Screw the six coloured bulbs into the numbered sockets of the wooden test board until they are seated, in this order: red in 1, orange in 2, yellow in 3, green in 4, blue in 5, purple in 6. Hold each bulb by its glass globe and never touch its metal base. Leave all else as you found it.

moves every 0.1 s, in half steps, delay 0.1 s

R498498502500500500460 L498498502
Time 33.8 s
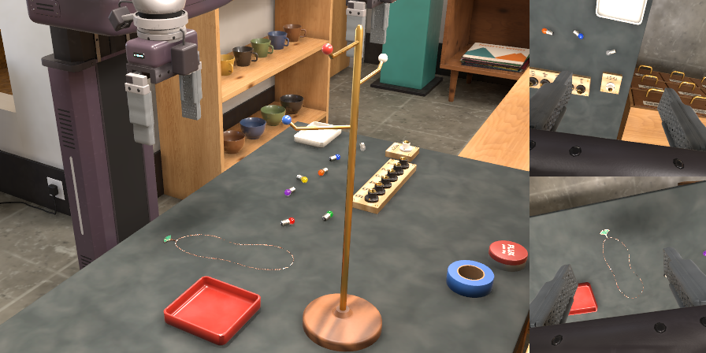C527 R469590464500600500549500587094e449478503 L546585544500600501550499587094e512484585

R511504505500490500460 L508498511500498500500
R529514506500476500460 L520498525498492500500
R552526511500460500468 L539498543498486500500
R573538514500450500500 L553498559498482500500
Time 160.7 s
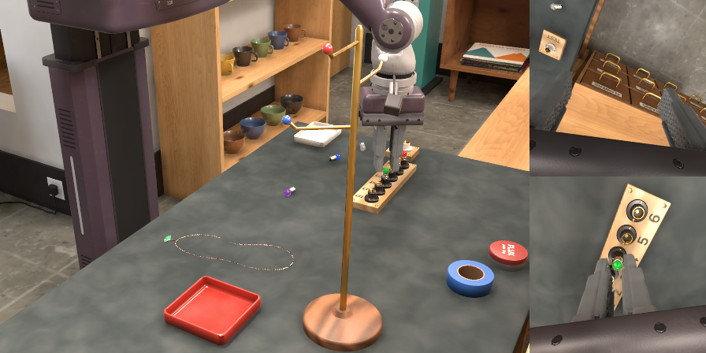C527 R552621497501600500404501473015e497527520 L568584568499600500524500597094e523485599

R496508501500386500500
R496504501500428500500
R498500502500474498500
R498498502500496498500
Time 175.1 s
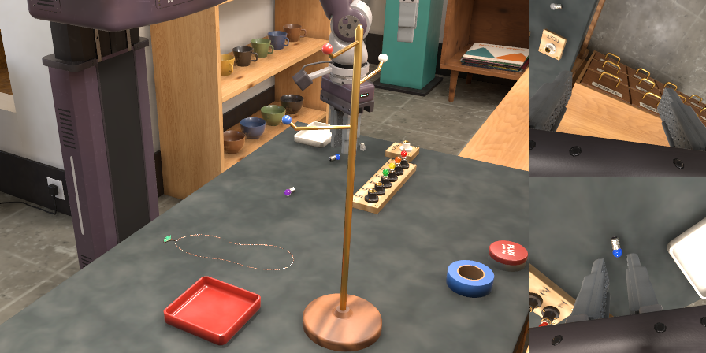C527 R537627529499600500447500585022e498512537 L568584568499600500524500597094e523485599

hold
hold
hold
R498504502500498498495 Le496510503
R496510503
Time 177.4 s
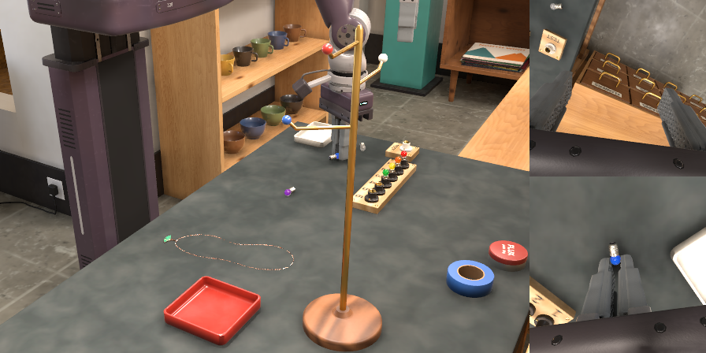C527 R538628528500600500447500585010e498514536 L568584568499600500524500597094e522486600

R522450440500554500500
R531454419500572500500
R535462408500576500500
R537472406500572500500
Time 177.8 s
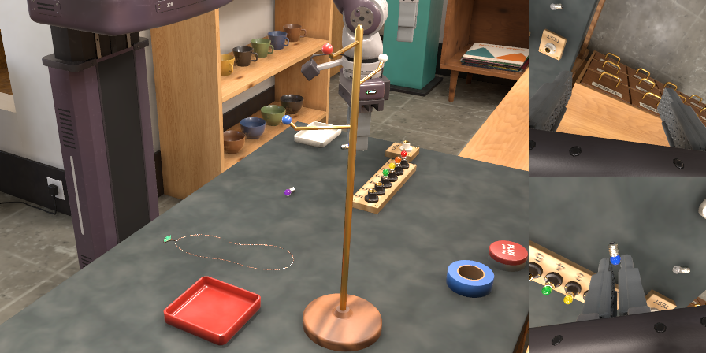C527 R543620515500600500484500599010e497512531 L568584568499600500524500597094e522486600

R539478404500572500500
R537484406497564492500
R534488410493554481500
R528494429485536468500
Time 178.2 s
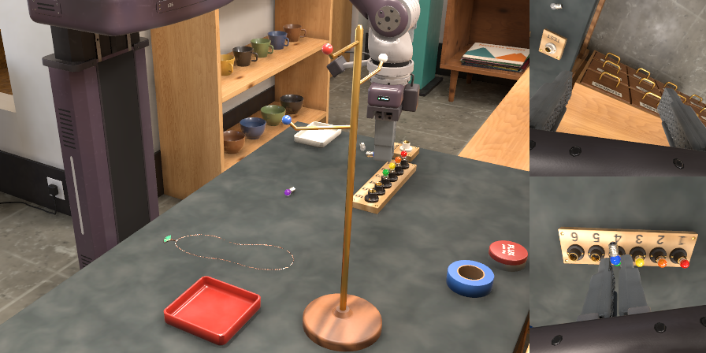C527 R551616495503600499533500594010e496520520 L568584568499600500524500597094e522486600

R518496457477518455500
R508498483472506445500
R502498498472500443500
R498500502470498444500
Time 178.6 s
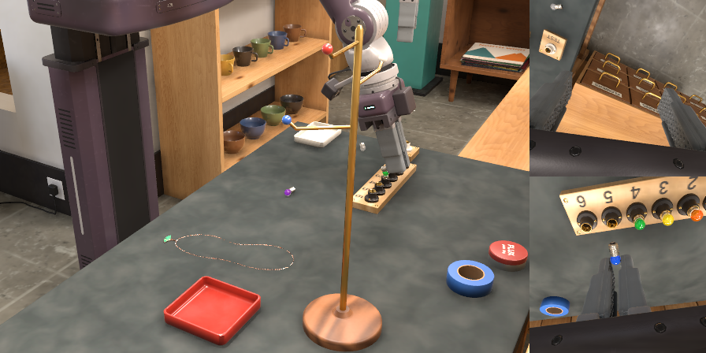C527 R555616486534592483546500589010e492514518 L568584568499600500524500597094e522486600

R498502502470498444500
R499504504473498449500
R497504505478498457500
R497502505483498468500
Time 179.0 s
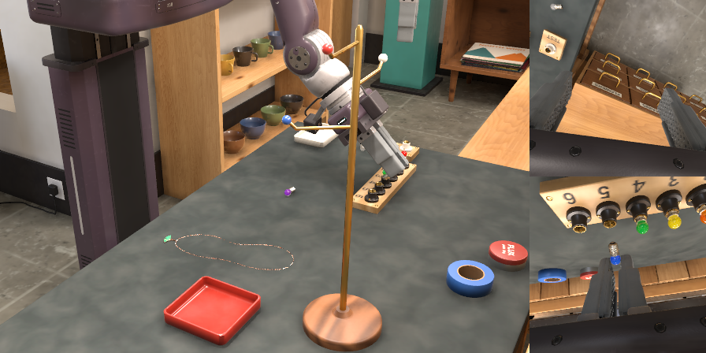C527 R556617486565569467545500589010e489514519 L568584568499600500524500597094e522486600

R497502505489498477500
R499502504492500487500
R498502502495500495500
R498498502
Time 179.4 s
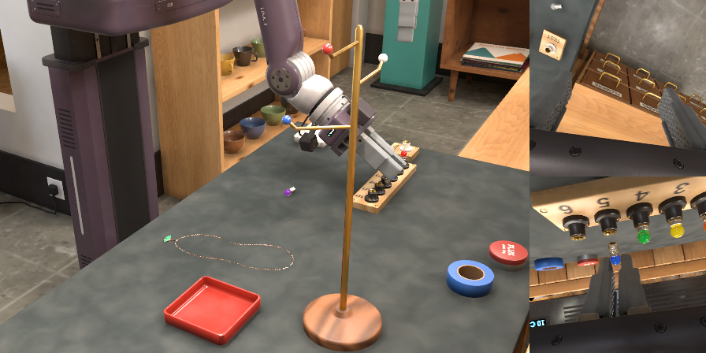C527 R556617486574556463545500589010e489520519 L568584568499600500524500597094e522486600

hold
hold
hold
R500510502498498500500
R500520502496496501500
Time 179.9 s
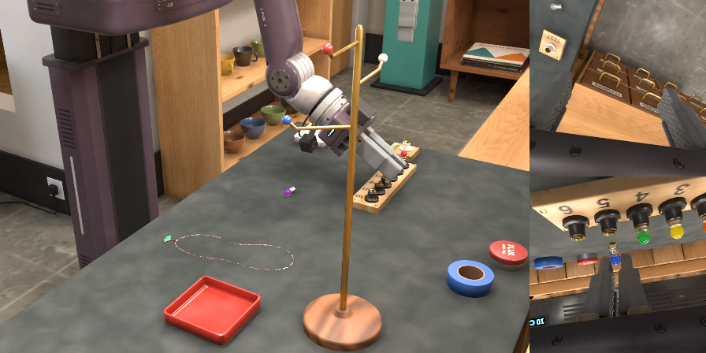C527 R556618487574556463545500589010e489522519 L568584568499600500524500597094e522486600

R498518502496496501500
R494506503
R491496505
R489490508
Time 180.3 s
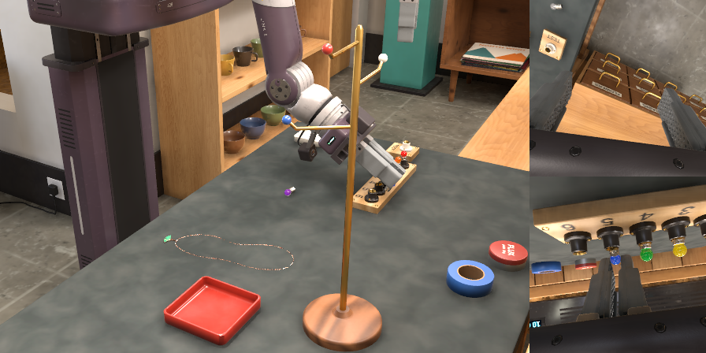C527 R555621487574556463543502590010e489524519 L568584568499600500524500597094e522486600

R489492508
R489494506
R492492503
R494488503
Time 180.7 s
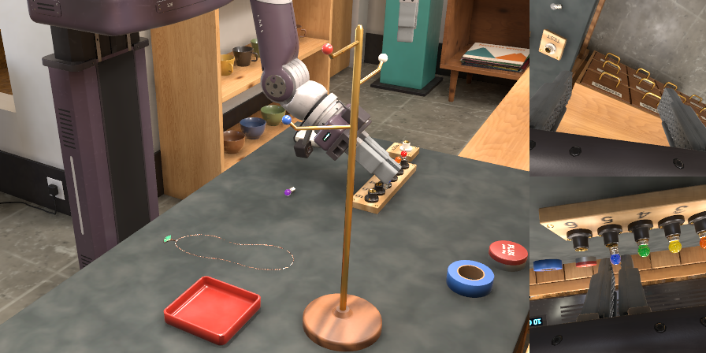C527 R554620488575555463543502590010e489522519 L568584568499600500524500597094e522486600

R494486503
R492486503
R489492506
R487498508
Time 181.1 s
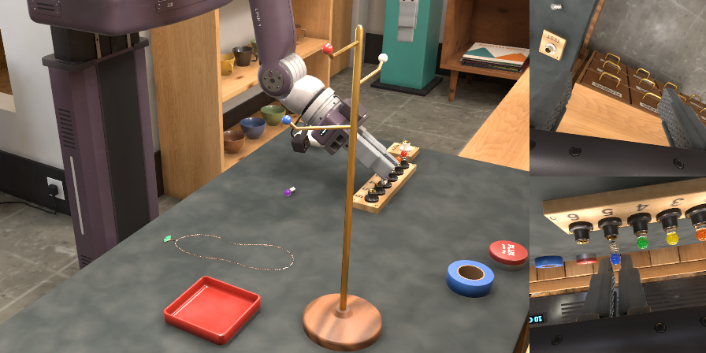C527 R553617488574556463543502590010e488520520 L568584568499600500524500597094e522486600

R491502505
R494506503
R498508500
R498506500
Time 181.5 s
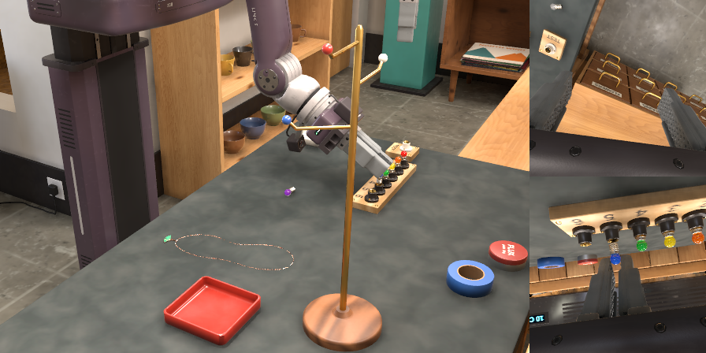C527 R551618489574556463543502590010e488521520 L568584568499600500524500597094e522486600

hold
hold
hold
R498500502500500502508
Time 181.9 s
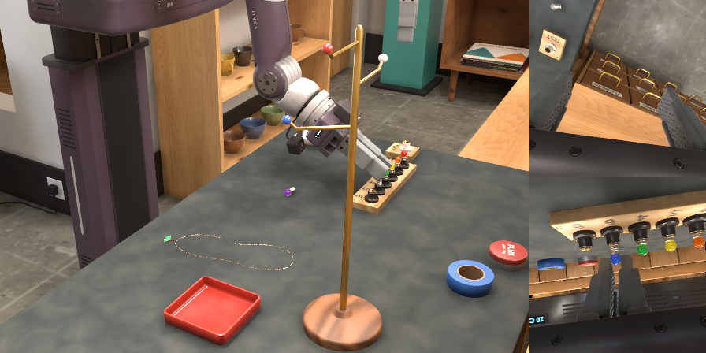C527 R551619489575555463543502590010e488521520 L568584568499600500524500597094e522486600

hold
hold
hold
R498498500503500506500
R498500500510502517500
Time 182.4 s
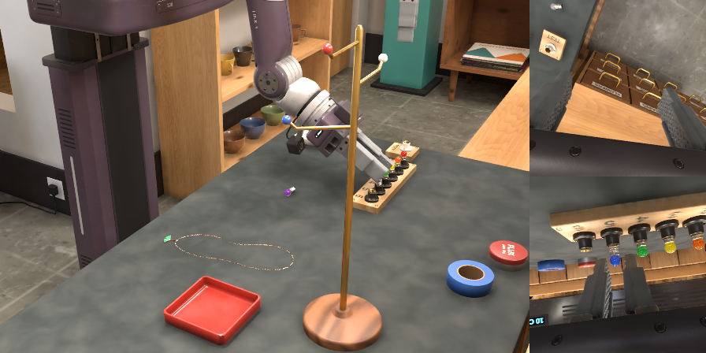C527 R551619489574557463543503590018e488520520 L568584568499600500524500597094e522486600

R496500503519502532500
R494498503524504543500
R492498503527504547500
R494500503525502547500
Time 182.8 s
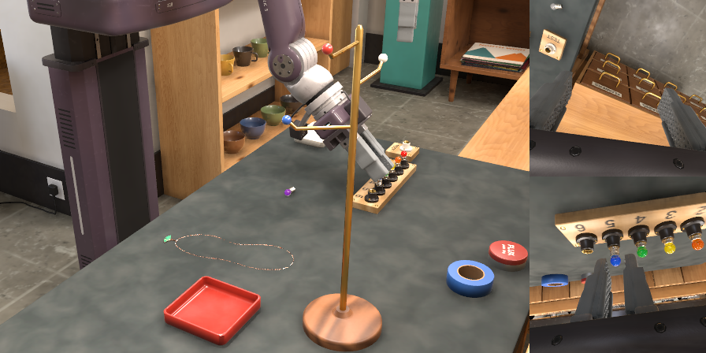C527 R550620490557577471544501590018e489512520 L568584568499600500524500597094e522486600

R494502503525500547500e521494489 Le502504500
R494502503525500549500
R492504503525500551500
R492504503526500553500
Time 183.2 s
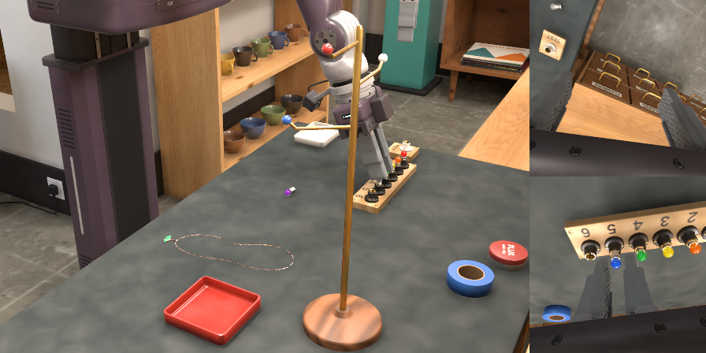C527 R549620490526596487545500590018e493515517 L568584568499600500524500597094e522486600

R494502503521486548497
R494500503510444529500
R494502503503412510500
R496502503500414500500
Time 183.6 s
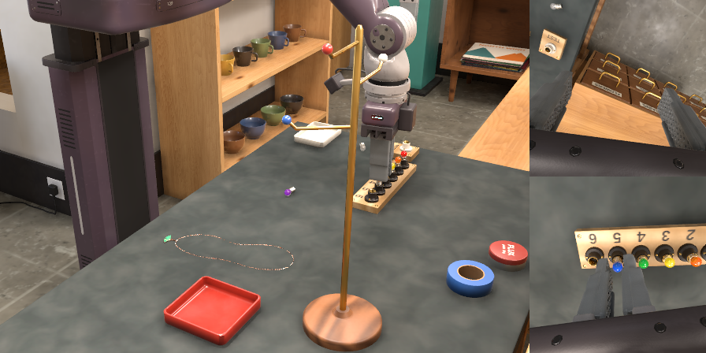C527 R549621490500600500519500598015e496526516 L568585568499600500524500597094e522486600

R498502500500434498500
R498500500500464500500
hold
hold
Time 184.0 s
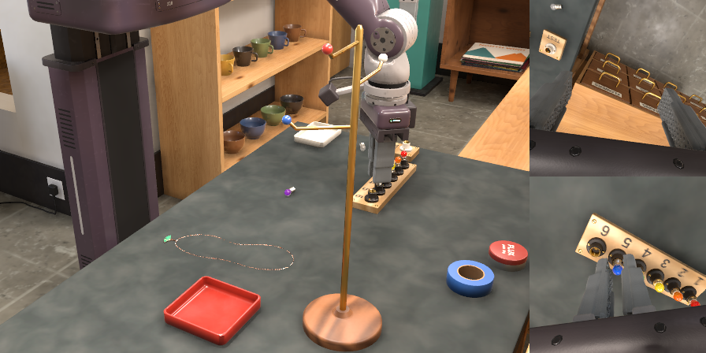C527 R548622490500600500480500598015e496527516 L568584568499600500524500597094e522486600

hold
R498498502500502498497
R498498502500500498496
R498498500500500500497
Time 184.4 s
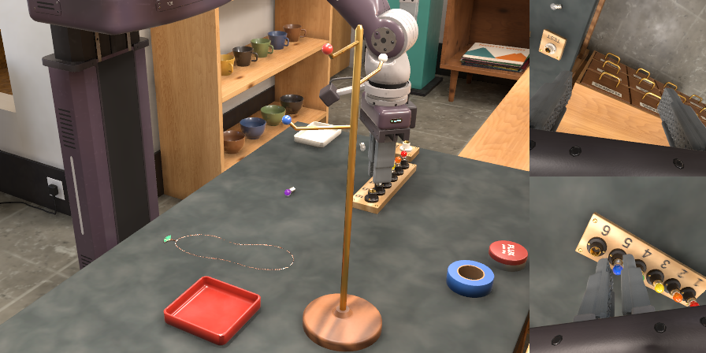C527 R548622490501600500480500598011e495527516 L568584568499600500524500597094e522486600

hold
R498498500498502500500
R498498500498536500500
R498498500500584500500
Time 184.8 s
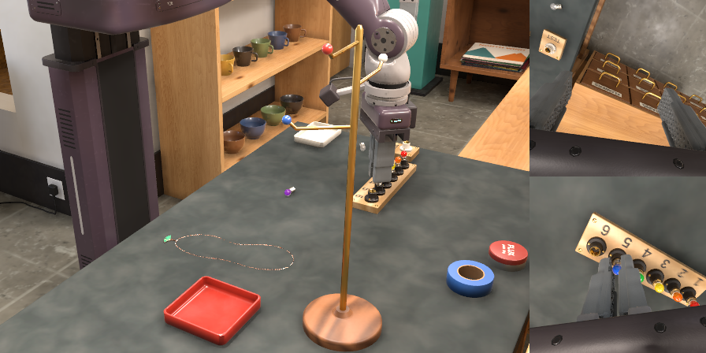C527 R549622490500600500481500598010e496527516 L568584568499600500524500597094e522486600

R498498502500612500500
R498498502500620498500
R498498502500622498500
R496498501500622500500
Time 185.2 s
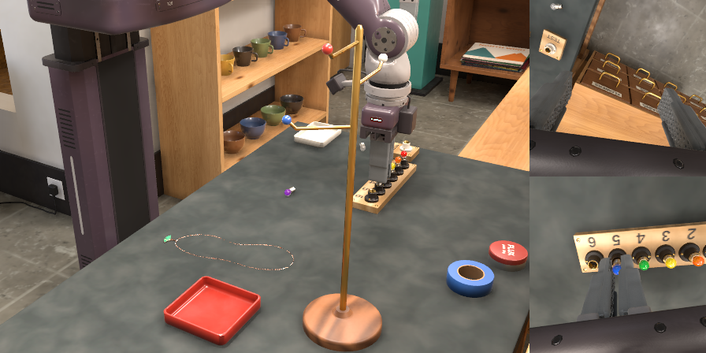C527 R548622490501600500560500580010e496527516 L568584568499600500524500597094e522486600

R498498502500622500500
R498498502500622500500
R498498502500620498500
R498498502500622498500
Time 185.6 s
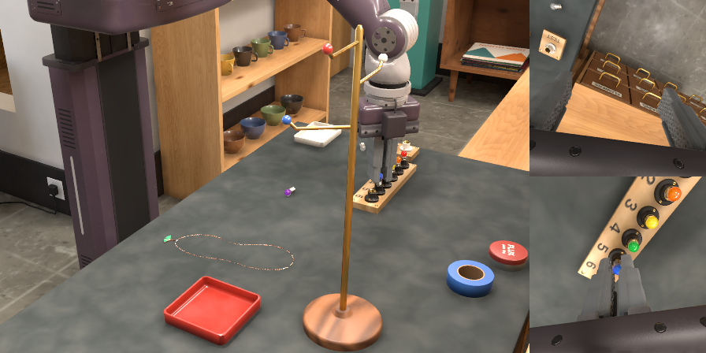C527 R548622490500600500599500515010e496527516 L568584568499600500524500597094e522486600

R498498502500622498500
R498498502500622500500
R498496502500620500500
R498496502500622498500
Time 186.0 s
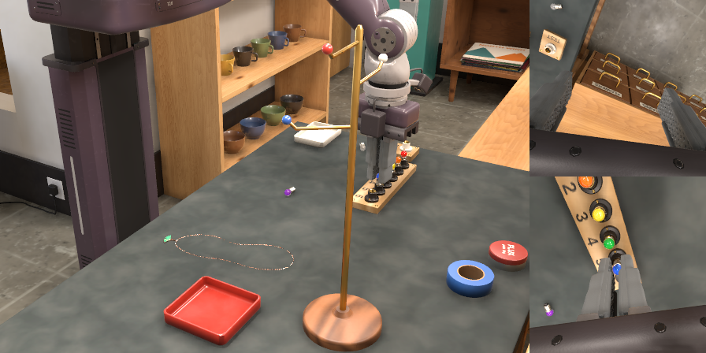C527 R548622490500600500573500432010e496527516 L568584568499600500524500597094e522486600

R498496502500622498500
R498496500500622498505
R498496500500586500500
hold
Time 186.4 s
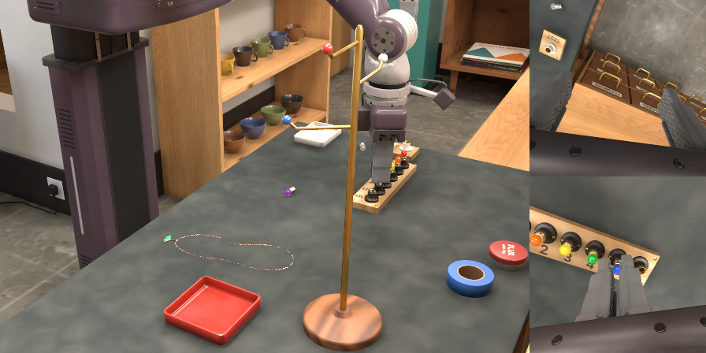C527 R549622490500600500493500400015e495527516 L568584568499600500524500597094e522486600

R498498502500472500500
R498494502500416500500
R498492502500386500500
R496492501500380500500
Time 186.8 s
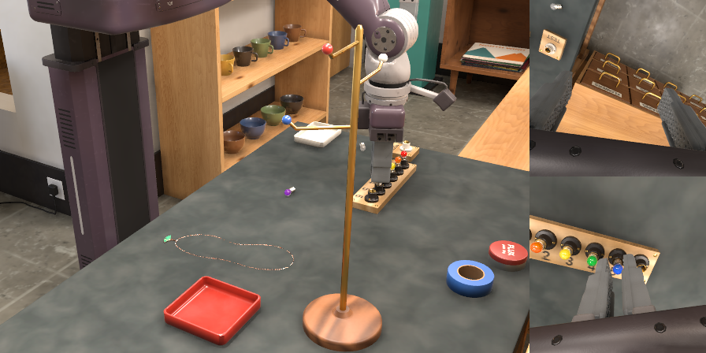C527 R549621491500600500505500400015e495527516 L568584568499600500524500597094e522486600

R496494501500378500500
R498496500500378500500
R498498502500378500500
R498498502500378500500
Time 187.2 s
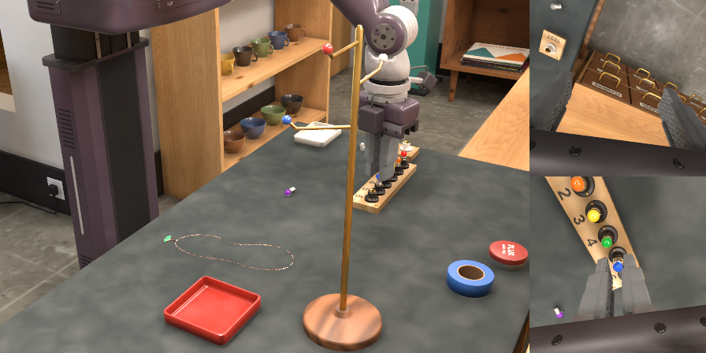C527 R548621490500600500587500451015e495526516 L568584568499600500524500597094e522486600

R498496500500378500500
R498498500500378500500
R496498503500378500500
R496498503500380502500
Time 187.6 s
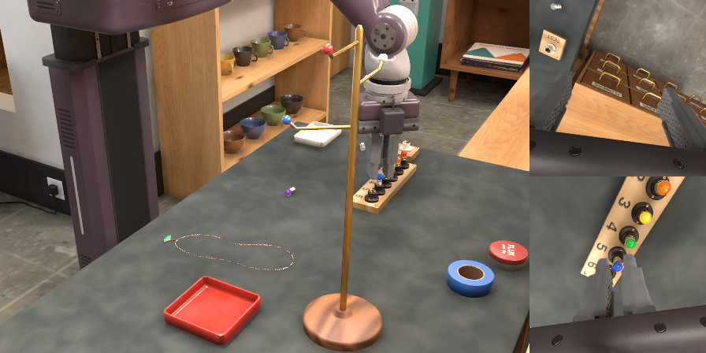C527 R549621490501600500593499538015e495526516 L568584568499600500524500597094e522486600

R498498500500380502500
R498498500500378500500
R498498500500378500500
R498498502500378500500
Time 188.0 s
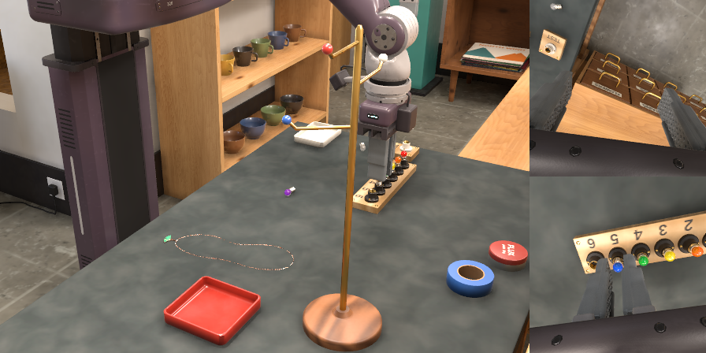C527 R549621490500600500529500596015e495526516 L568584568499600500524500597094e522486600

R498498502500378500500
R498496502500378500500
R496498501500380500500
R496498501500378500500
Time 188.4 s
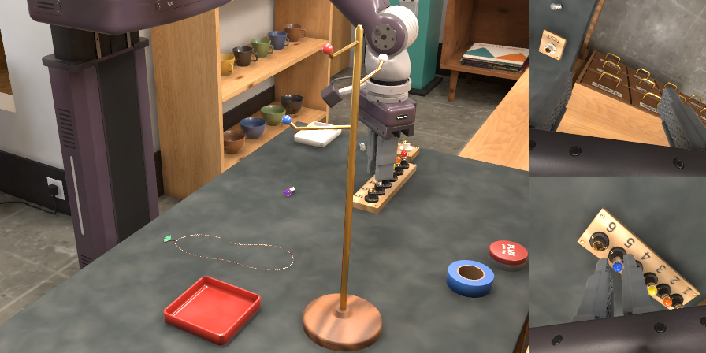C527 R549621491500600500443500582015e495526516 L568584568499600500524500597094e522486600

R498498500500378500500
R498498502500378500500
R498500502500378500500
R498500502500378498500
